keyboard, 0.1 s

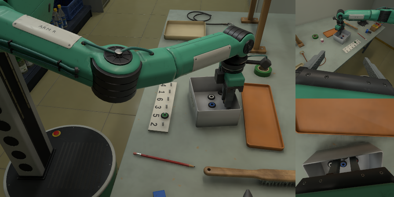R 229 587 664, 1 100 -3, 3 -3 -100, 24. L -65 297 1040, 44 51 -74, -87 3 -50, 110. Camera 625, -3 65 76, 100 4 0

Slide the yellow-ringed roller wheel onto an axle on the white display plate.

R> a13 r19 w8 x9
